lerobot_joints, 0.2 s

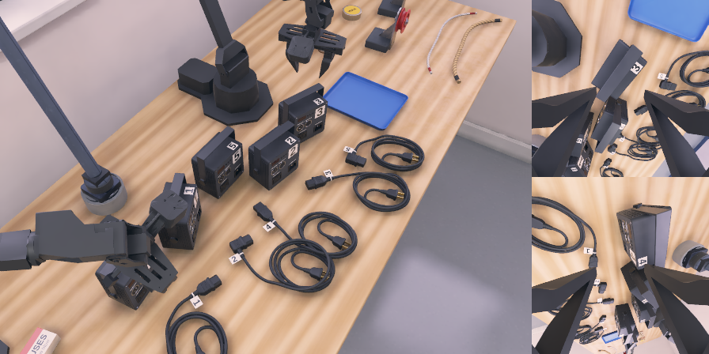R joints 44 8 89 20 82 -44, 303 -141 189, -22 26 -94, -97 5 24, 55. L joints 3 -23 115 1 89 -76, 294 457 215, -2 -1 -100, 98 20 -2, 55. Camera 700 -362 928, -34 53 -78, 84 54 0
{"right_j1.pos": 43.9, "right_j2.pos": 8.1, "right_j3.pos": 88.7, "right_j4.pos": 19.9, "right_j5.pos": 82.4, "right_j6.pos": -43.9, "right_grip.pos": 83, "left_j1.pos": 2.6, "left_j2.pos": -22.9, "left_j3.pos": 114.5, "left_j4.pos": 0.5, "left_j5.pos": 89.3, "left_j6.pos": -75.8, "left_grip.pos": 83}

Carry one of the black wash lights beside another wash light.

{"right_j1.pos": 49.1, "right_j2.pos": 10.6, "right_j3.pos": 86.5, "right_j4.pos": 22.1, "right_j5.pos": 78.9, "right_j6.pos": -49.9, "right_grip.pos": 83, "left_j1.pos": 2.7, "left_j2.pos": -23.5, "left_j3.pos": 116.2, "left_j4.pos": 0.5, "left_j5.pos": 88.1, "left_j6.pos": -86.6, "left_grip.pos": 84}
